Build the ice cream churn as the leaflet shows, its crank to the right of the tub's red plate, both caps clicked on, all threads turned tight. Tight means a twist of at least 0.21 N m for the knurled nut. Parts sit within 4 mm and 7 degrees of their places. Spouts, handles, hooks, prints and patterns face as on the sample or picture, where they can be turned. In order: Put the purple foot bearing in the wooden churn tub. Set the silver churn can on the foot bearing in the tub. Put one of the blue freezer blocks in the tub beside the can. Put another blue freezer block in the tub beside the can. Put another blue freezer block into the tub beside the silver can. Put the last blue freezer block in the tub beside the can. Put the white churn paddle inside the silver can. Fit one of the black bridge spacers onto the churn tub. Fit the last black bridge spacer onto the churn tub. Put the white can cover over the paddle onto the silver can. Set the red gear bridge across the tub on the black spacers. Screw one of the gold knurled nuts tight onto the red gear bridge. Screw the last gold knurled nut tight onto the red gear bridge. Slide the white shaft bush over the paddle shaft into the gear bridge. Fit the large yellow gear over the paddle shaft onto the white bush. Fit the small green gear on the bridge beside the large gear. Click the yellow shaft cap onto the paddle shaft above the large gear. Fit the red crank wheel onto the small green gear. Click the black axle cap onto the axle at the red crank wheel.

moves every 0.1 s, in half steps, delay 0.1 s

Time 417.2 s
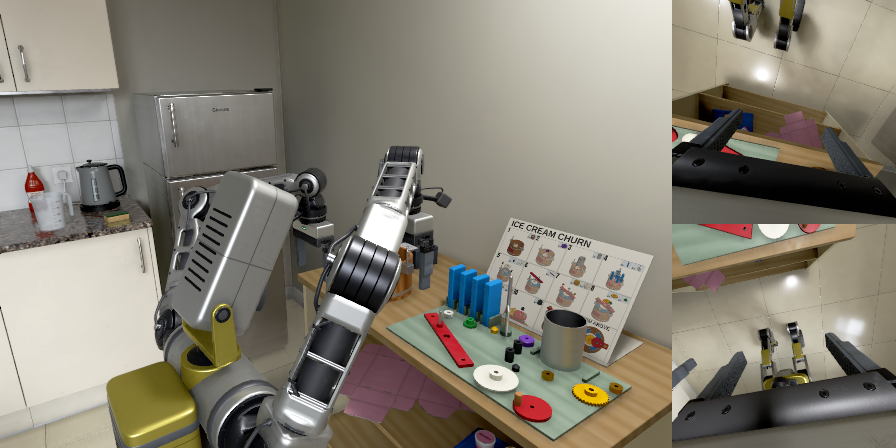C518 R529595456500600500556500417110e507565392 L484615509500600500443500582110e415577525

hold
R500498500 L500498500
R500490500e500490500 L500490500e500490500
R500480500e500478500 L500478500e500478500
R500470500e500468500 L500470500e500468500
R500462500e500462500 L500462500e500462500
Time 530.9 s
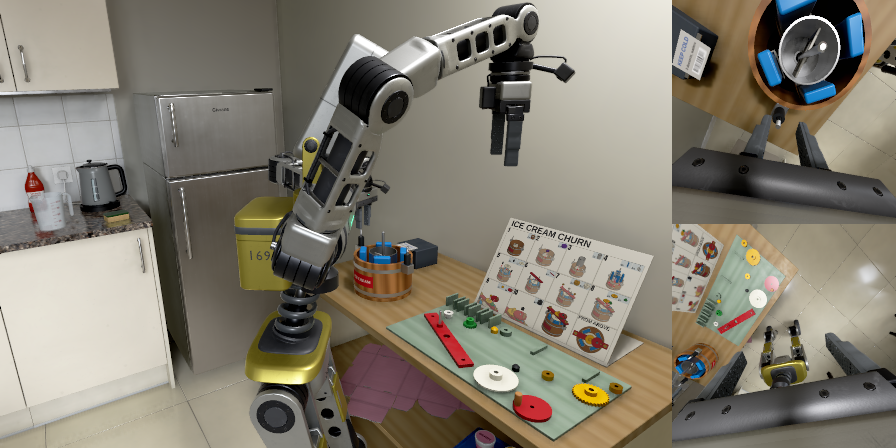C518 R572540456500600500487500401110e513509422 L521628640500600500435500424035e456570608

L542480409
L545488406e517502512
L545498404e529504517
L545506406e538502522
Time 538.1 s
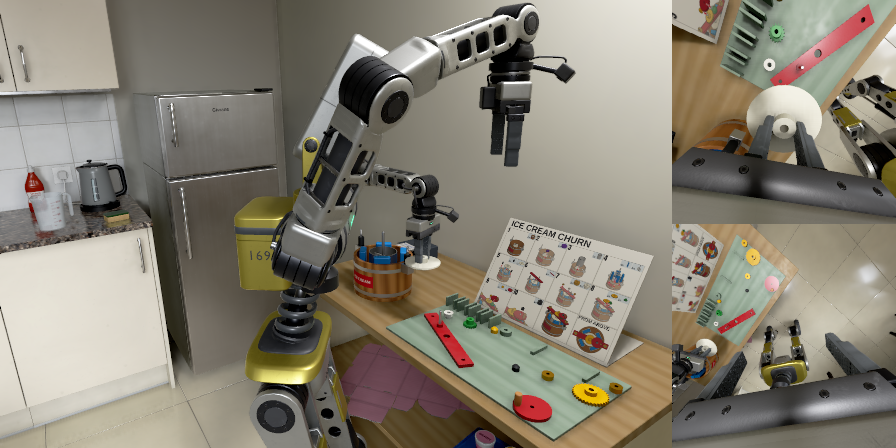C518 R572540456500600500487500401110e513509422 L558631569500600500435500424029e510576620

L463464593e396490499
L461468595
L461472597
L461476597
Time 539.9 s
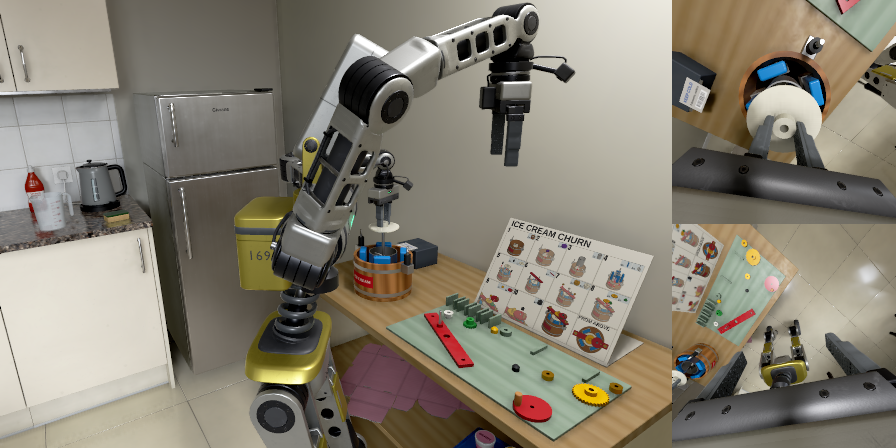C518 R572540456500600500487500401110e513509422 L536623623500600500435500424029e465570613

L498512500
L500514500
L500512500
L500508500
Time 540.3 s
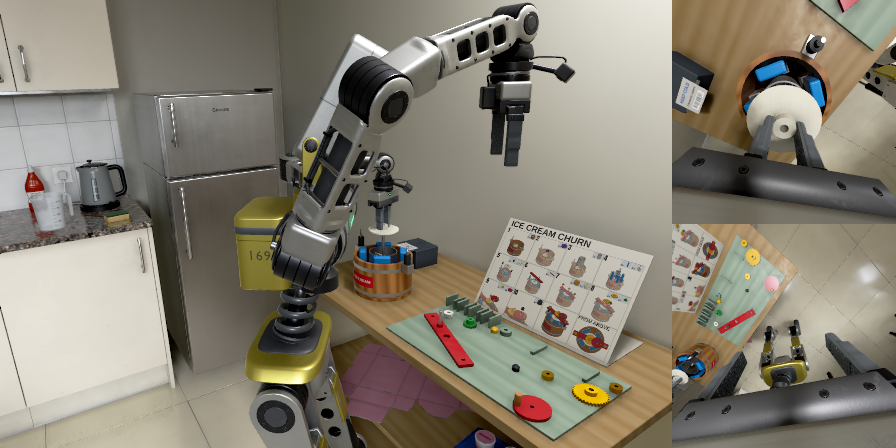C518 R572540456500600500487500401110e513509422 L536625623500600500435500424029e464570613

L500504500
hold
hold
L500508500
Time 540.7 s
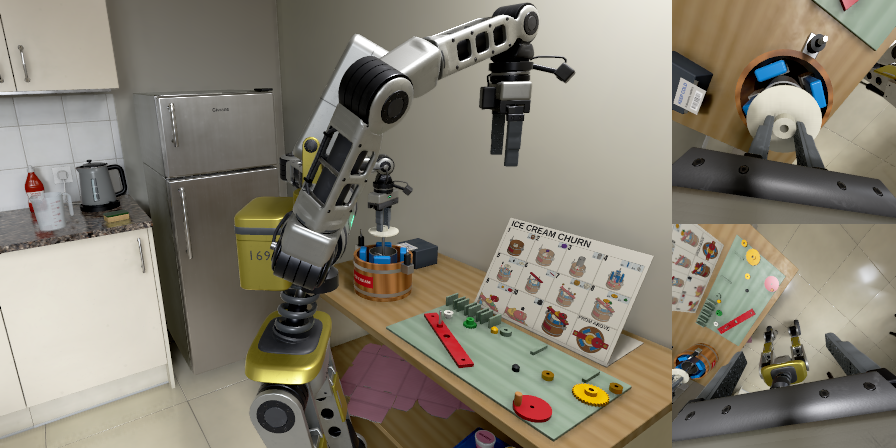C518 R572540456500600500487500401110e513509422 L536627623500600500435500424029e464570613

L500516500
L500530500e504512502
L500542500
L498546502
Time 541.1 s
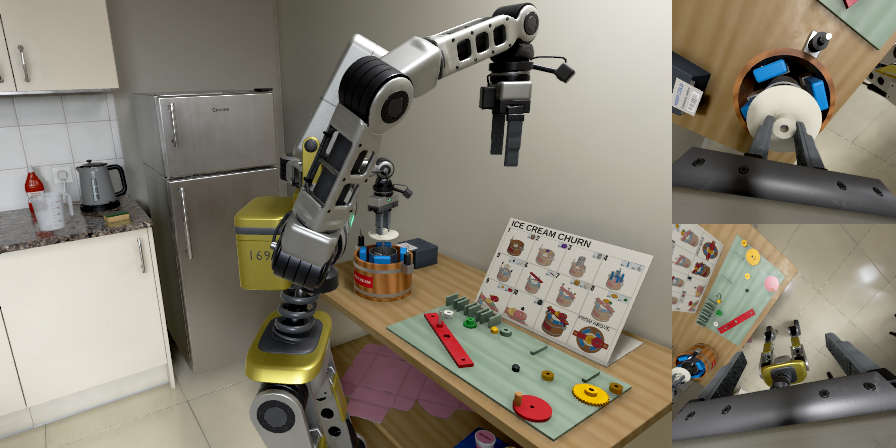C518 R572540456500600500487500401110e513509421 L536631623500600500435500424029e465571613

L498546502
L500540500
L500534500
L500526500
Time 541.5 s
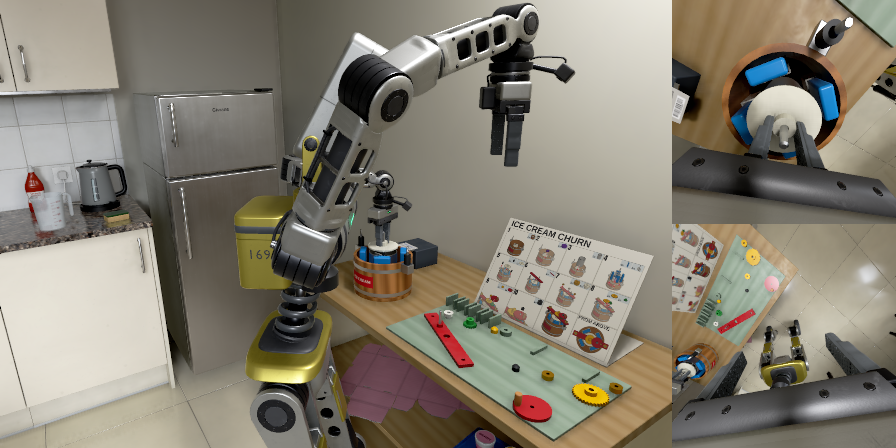C518 R572540456500600500487500401110e513509421 L536641623500600500435500424029e466572613

L500520500
L498520500
L500524500
L498526500
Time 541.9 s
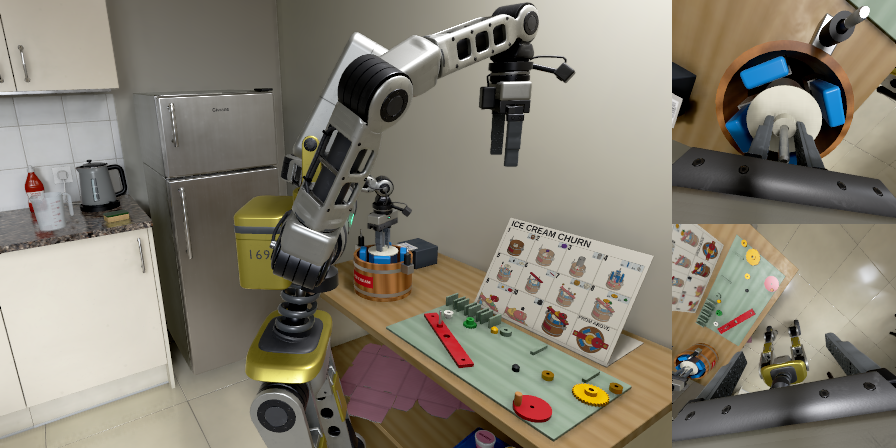C518 R572540455500600500487500401110e513508421 L536644623500600500435500424029e466572614

L498526502
L498526502
hold
hold
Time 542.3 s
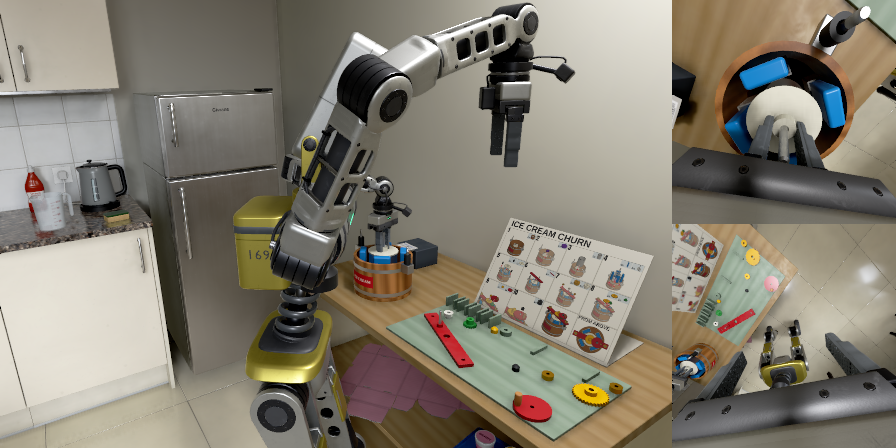C518 R572540455500600501487501401110e513508421 L536645623500600500435500424029e467572614

L498514502e500508500
Re502506504 L498504502500500502514e496508498
L498502502
hold
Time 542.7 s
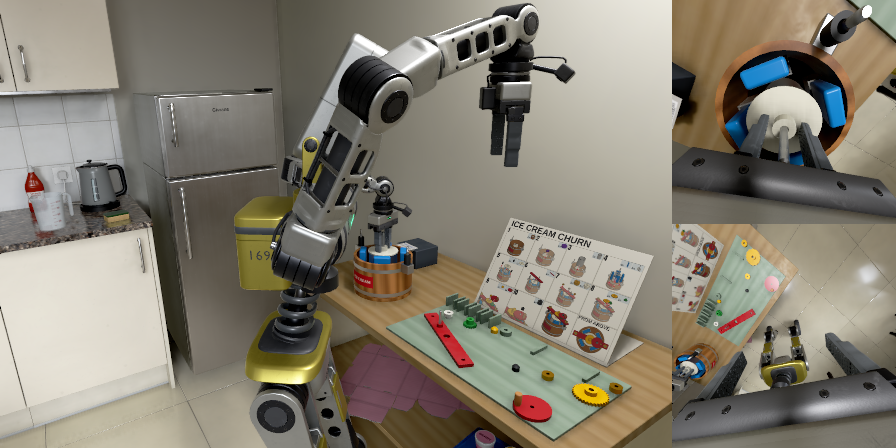C518 R572540456500600500487500401110e513509421 L536645623500600500435500424043e466573614

hold
L500498500
L500490500
L500474500
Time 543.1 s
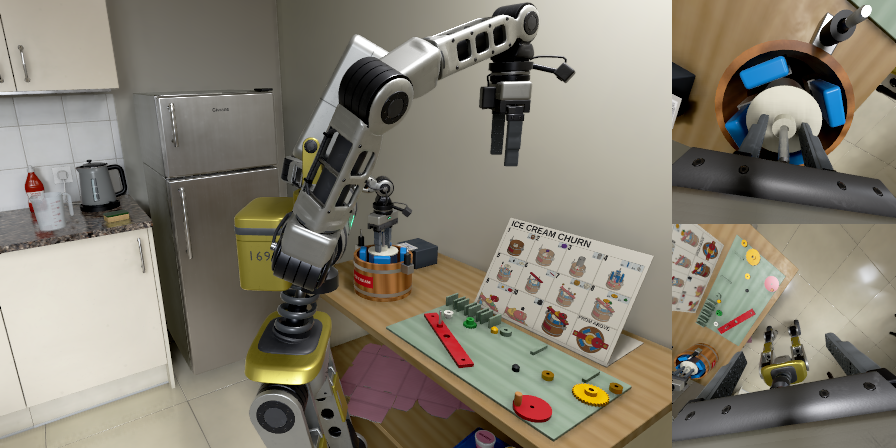C518 R572540456500600500487500401110e513509422 L536644623500600500435500424043e466573614

L498450500
L500430496
L505426484500504500500e494496497
L513432471500508500500e504500502
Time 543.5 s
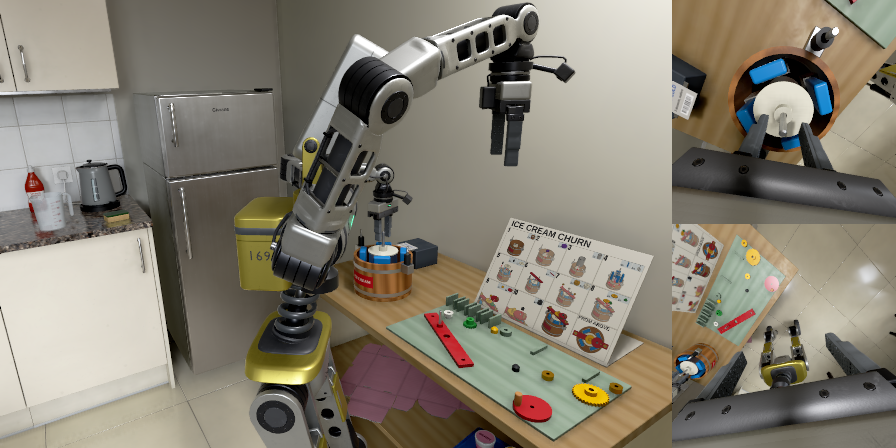C518 R572540456500600500487500401110e513509422 L536632622500600500435500424043e465571613

L523456450500512500500e517500508
L531482428500516500500e531500513
L538502413500522500500e547504518
L541514405498524500511e558506521
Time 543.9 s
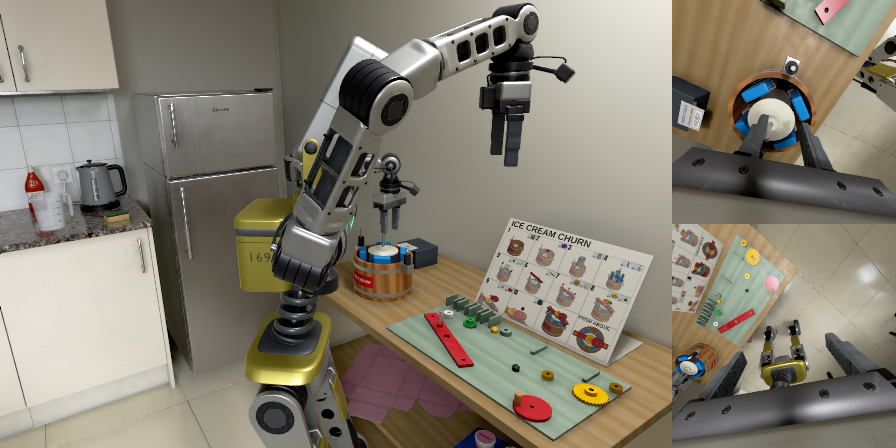C518 R572540455500600500487500401110e513510422 L541624609500600501427500432043e468571614

L541522403498522500500
L541528405500522500500
L538538409500522500500
L536546413498520500500
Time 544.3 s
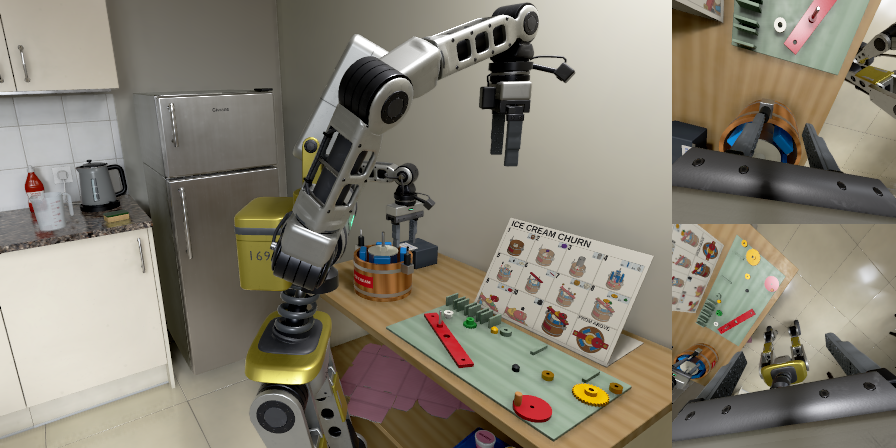C518 R572540456500600500487500401110e513509422 L550629588500600501416500446054e483572619

L536554417498520500500
L535558419500520500500
L536558417500520500500
L536558417498520498500
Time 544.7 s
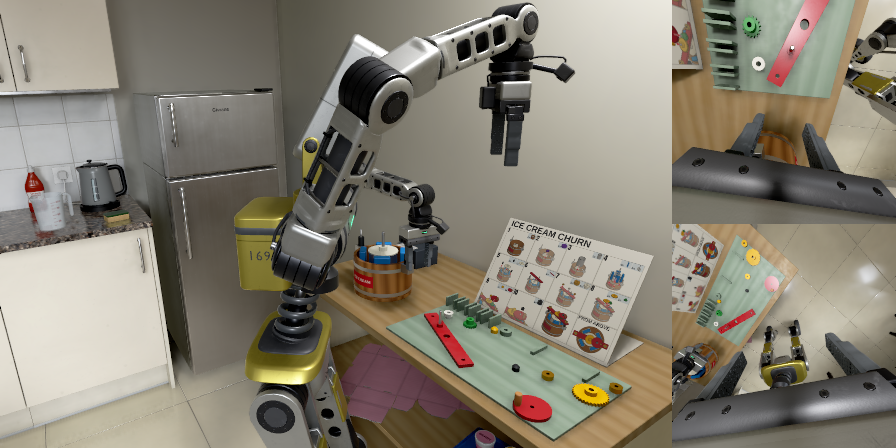C518 R572540456500600500487500401110e513509422 L558641569499600501409500460054e505575620

L533558419498520498500
L533558419500520500500e600534463
L535558419500520500500
L535558423500518498500
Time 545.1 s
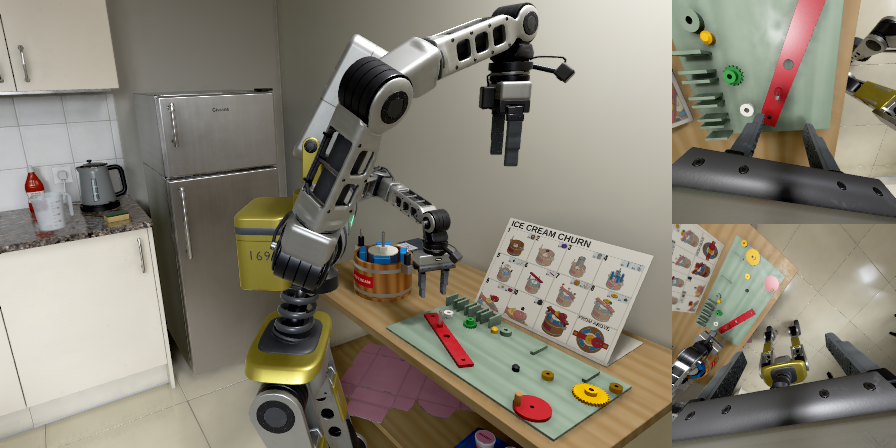C518 R572540456500600500487500401110e513509422 L566655551499600500403500474054e528583614

L526556436498516500500
L520548452498512500500
L511536471500508498500
L505522484
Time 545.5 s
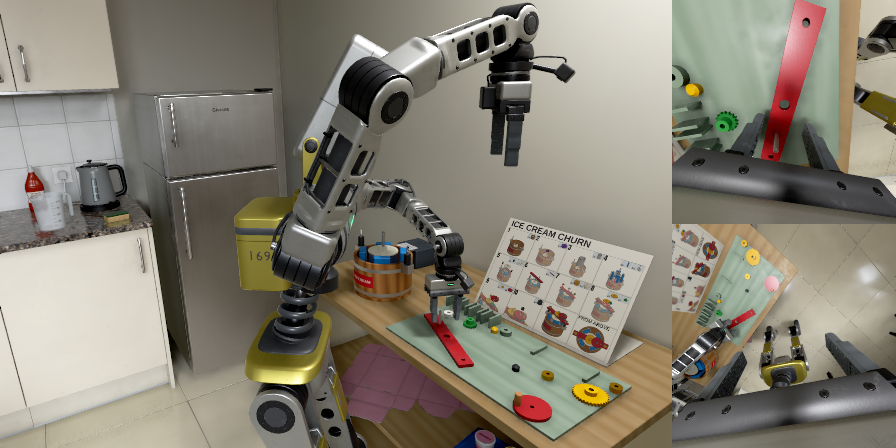C518 R572540456500600500487500401110e513509422 L571666538500600500401500485054e543591603

L502510496
hold
hold
hold
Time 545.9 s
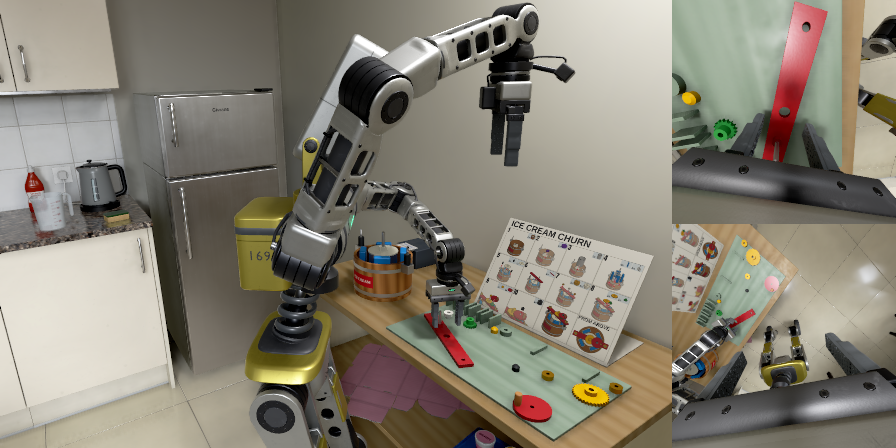C518 R572540456500600500487500401110e513509422 L571668537500600500401500486054e545593601

L500504500
L500510500
L500522500
L500530500
L500534502
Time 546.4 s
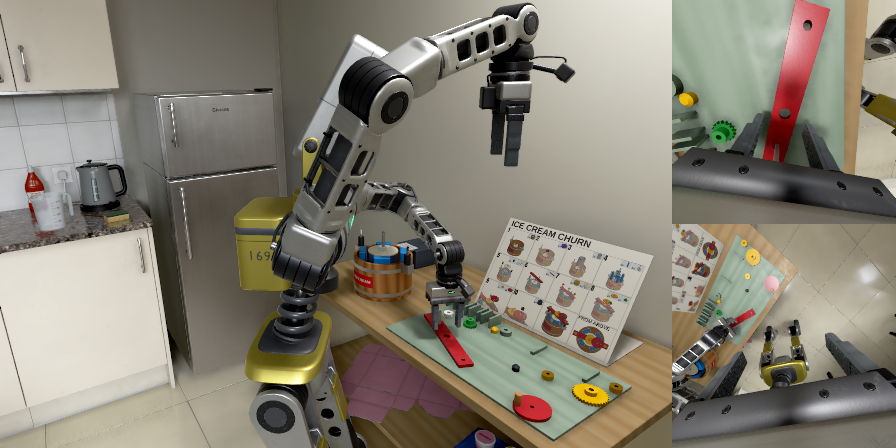C518 R572540456500600500487500401110e513509422 L572671537500600500401500486054e545594601

L500532502
L500524502
L502512502
L500506500
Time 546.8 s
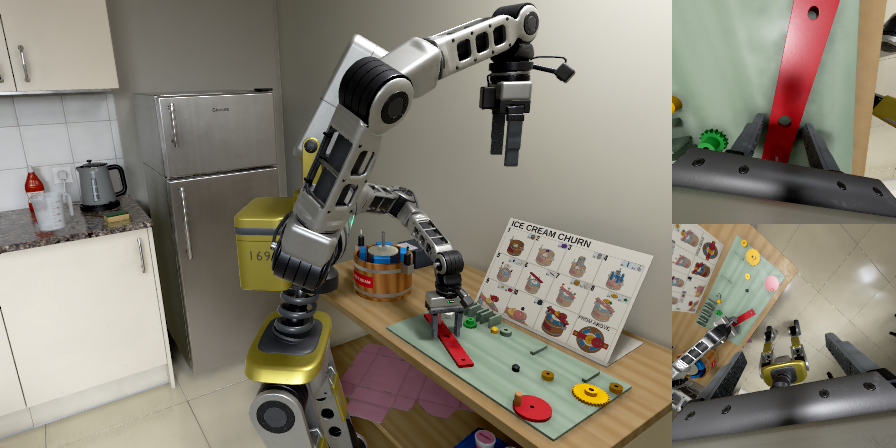C518 R572540456500600500487500401110e513509422 L572678537500600500401500486054e545597599

hold
hold
L500500500500500500460
L500500500500500500460
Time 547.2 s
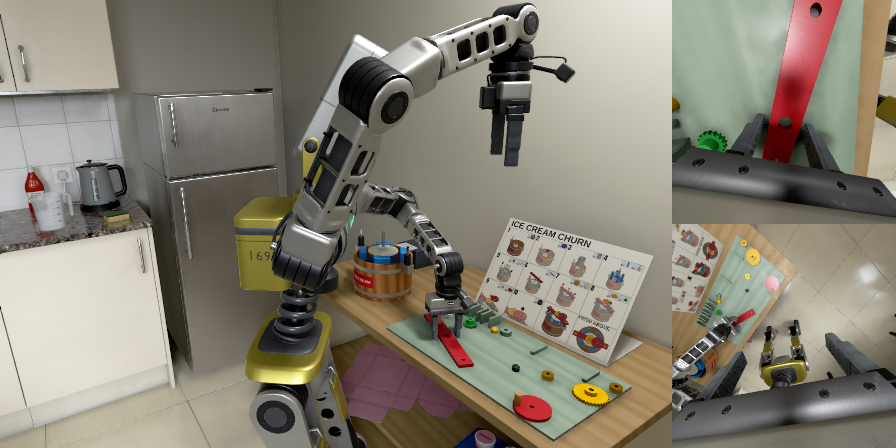C518 R572540456500600500487500401110e513509422 L572678537500600500401500486054e545597599

L500500500500500500460
L500500500500500500490
L500500500500500500490
L500500500500500500490
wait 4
L500488500
L500476500
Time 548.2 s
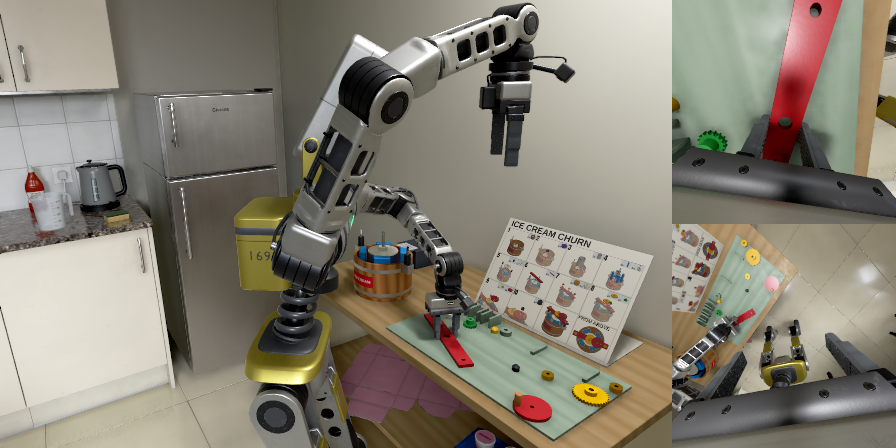C518 R572540456500600500487500401110e513509422 L572678537500600500401500486040e545597599

L500458502500496500500
L497444508500490500500
L495444516500482500500
L492454521500474500500
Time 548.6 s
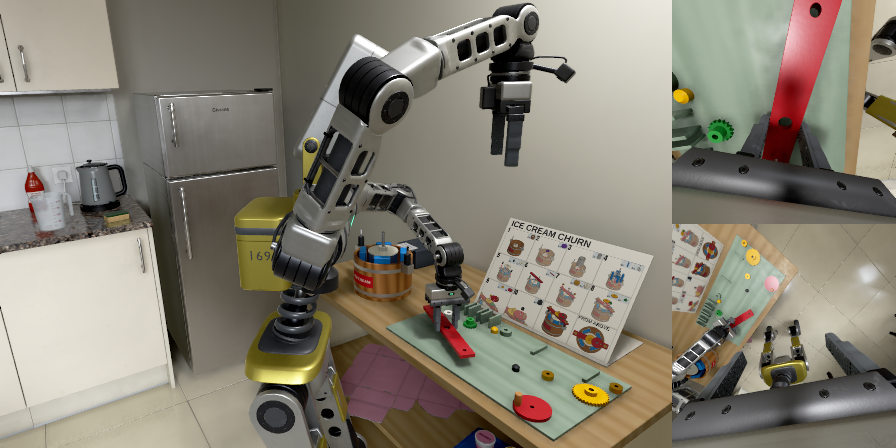C518 R572540455500600500487500401110e513509422 L571670538500600500402500482040e544594602

L490464525500468500500
L488472527500464500500
L487474529500464500500
L487474529500464500500
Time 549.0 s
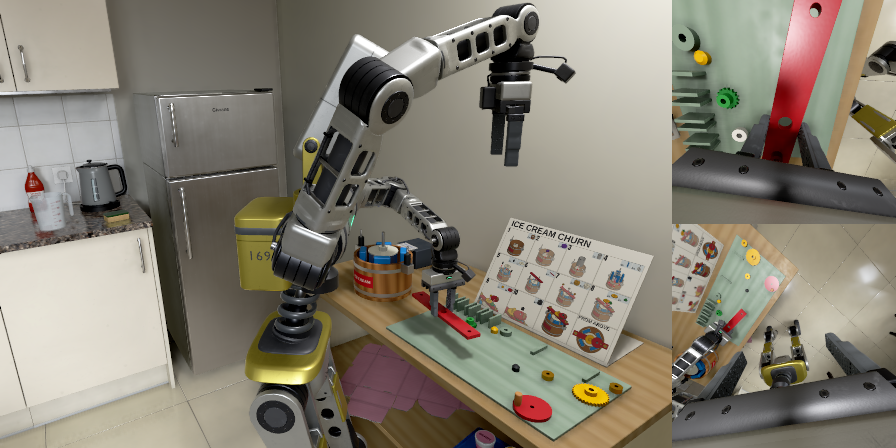C518 R572540456500600500487500401110e513509422 L569662544500600500409500459040e538590607

L487474529500464500500
L487474529500464500500
L487474529500464500500
L487474529500464500500
